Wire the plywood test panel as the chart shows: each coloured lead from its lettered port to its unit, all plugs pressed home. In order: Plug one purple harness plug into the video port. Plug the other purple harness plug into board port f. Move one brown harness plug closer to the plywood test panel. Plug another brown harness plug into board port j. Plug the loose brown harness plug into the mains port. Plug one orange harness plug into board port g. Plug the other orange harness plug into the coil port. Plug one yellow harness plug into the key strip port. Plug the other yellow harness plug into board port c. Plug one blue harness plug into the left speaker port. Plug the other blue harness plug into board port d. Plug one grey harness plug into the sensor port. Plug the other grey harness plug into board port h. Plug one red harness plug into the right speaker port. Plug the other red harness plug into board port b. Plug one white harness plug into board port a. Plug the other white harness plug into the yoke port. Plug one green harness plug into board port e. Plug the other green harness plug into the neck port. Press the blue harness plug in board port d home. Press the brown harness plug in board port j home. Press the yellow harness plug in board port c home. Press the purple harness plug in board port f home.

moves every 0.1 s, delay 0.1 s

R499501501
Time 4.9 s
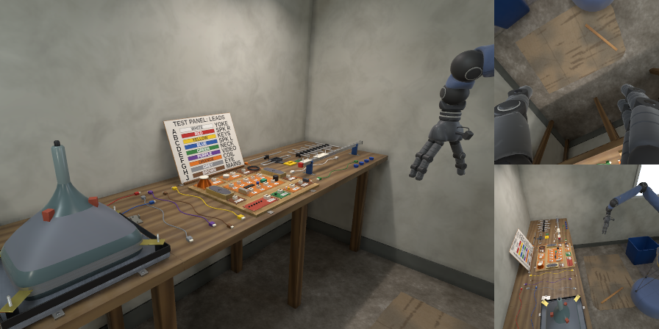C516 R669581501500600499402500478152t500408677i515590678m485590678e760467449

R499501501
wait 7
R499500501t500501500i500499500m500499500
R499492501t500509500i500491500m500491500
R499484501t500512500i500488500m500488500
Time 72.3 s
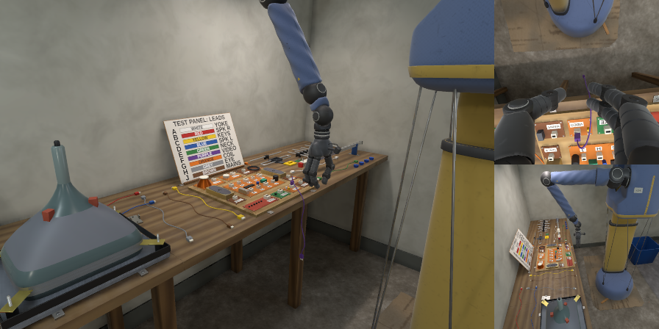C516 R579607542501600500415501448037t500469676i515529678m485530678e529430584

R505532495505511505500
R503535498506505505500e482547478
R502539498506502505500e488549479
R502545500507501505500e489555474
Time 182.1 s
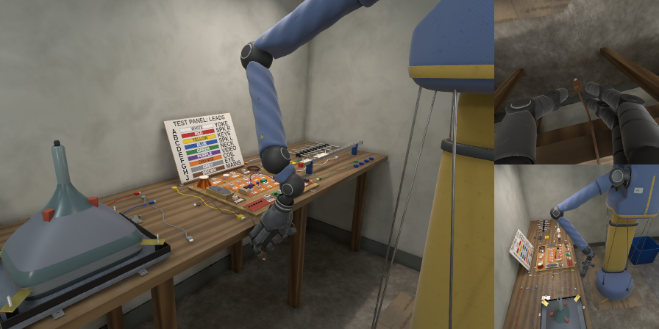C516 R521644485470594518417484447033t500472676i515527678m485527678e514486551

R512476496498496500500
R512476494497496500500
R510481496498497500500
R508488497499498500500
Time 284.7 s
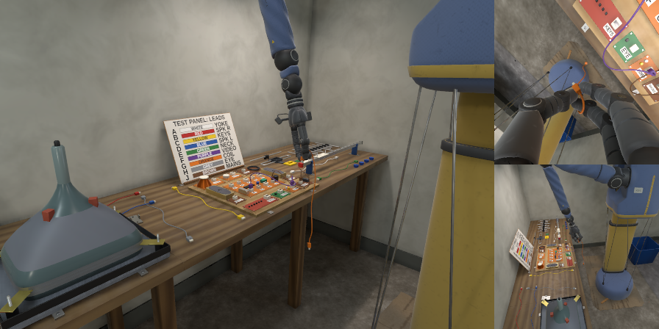C516 R555574526520595477498524597000t500491675i515513679m485501674e513387563

R477510519520491498500
R478510521520491498500
R479510521520491498500
R479511522521492497500
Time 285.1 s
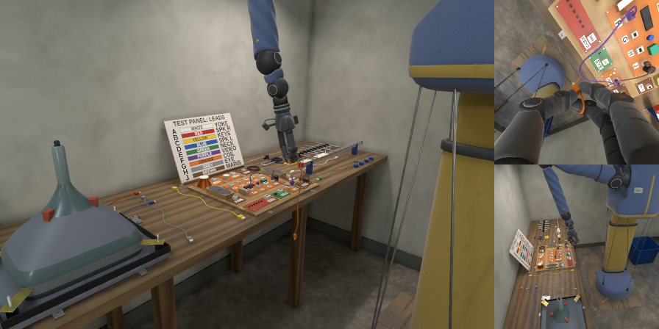C516 R545579535524597506485497599000t500491675i515513679m485501674e510391561

R480511522521492497500
R479512523520492497500e501549513
R479514523518493498500e508557519
R479517525515495498500
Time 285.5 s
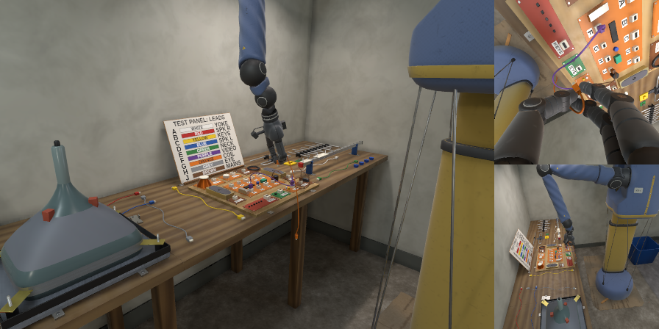C516 R535583545526591534474473593000t500491675i515513679m485501674e511409567

R479520528511496499500
R479524530507498499500
R480527531
R482526528502500500500
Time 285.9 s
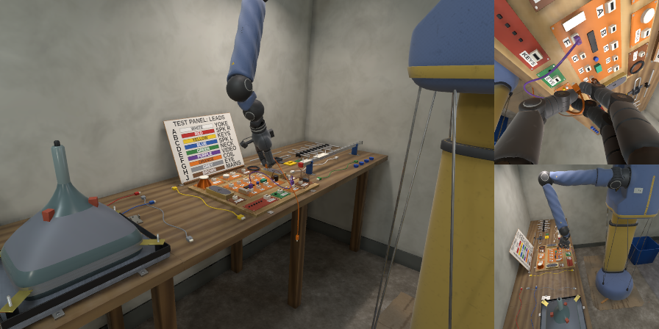C516 R525592557526586543470465589000t500491675i515513679m485501674e517426574

R484522524
R490516517
R495510511
R498505505
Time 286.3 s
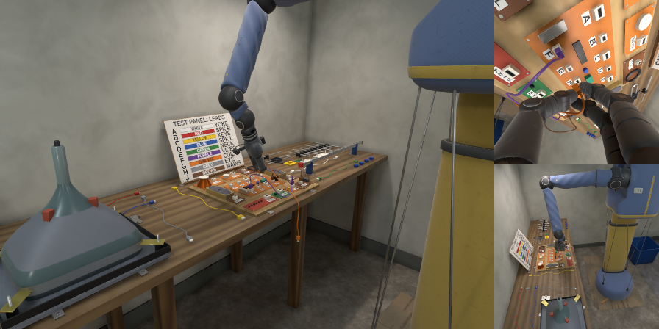C516 R520599565527586544470464588000t500491675i515513679m485501674e521432577

hold
hold
hold
hold
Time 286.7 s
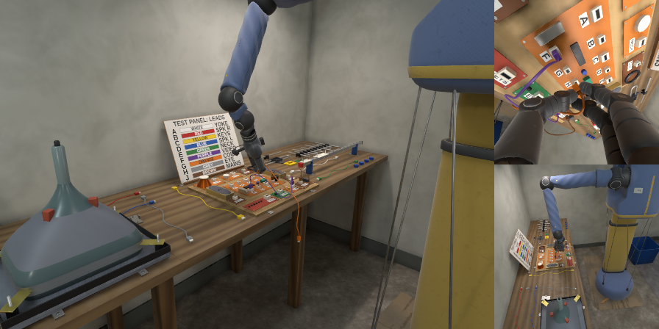C516 R519600566526586544470464588000t500491675i515513679m485501674e521433578

hold
hold
hold
hold
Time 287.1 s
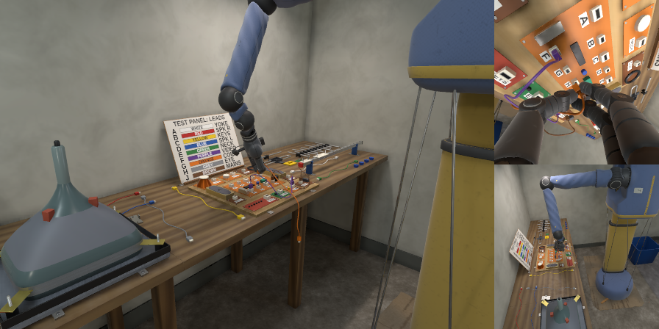C516 R519600566526586544470464588000t500491675i515513679m485501674e521433578

hold
hold
hold
R501504499501500501500
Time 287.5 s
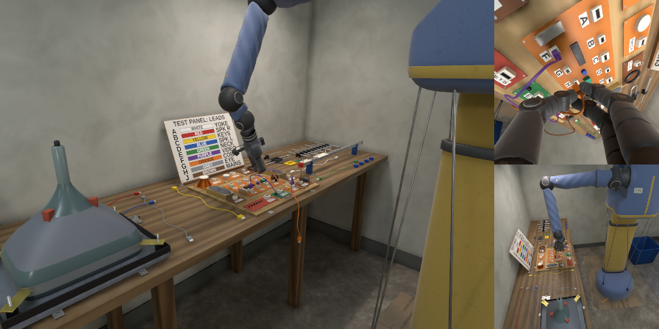C516 R519600566526586544470464588000t500491675i515513679m485501674e521433578

R500509498501500502500
R500516497502500504500
R499519496503500505500
R501519497503500504500
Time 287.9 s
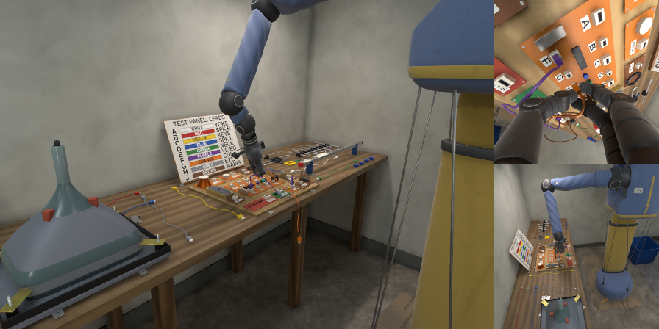C516 R519605565523586546472460587000t500491675i515513679m485501674e527443581

R502516499502500503500
R502511500
R503507500
hold
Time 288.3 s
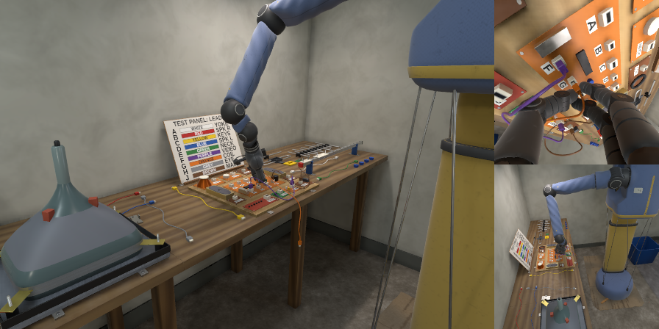C516 R519610565521585548473458587000t500491675i515513679m485501674e531451582

hold
hold
hold
hold
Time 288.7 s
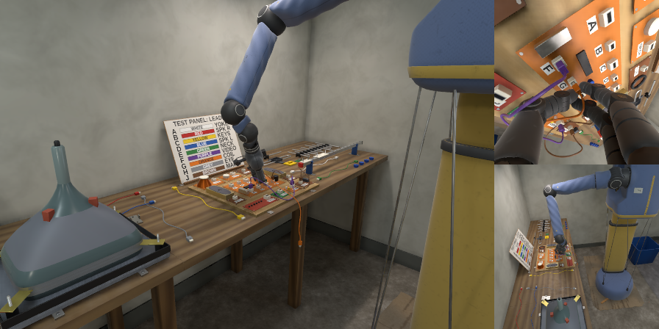C516 R519610565520585548473458587000t500491675i515513679m485501674e531451582

hold
R501501500
R502502501
R502503501e504503502
R503503501
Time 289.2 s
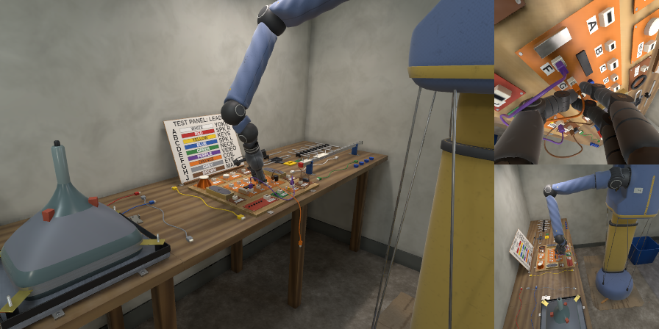C516 R519611565520585548473458587000t500491675i515513679m485501674e532452583

R502503501
R502503500
R501500500
hold
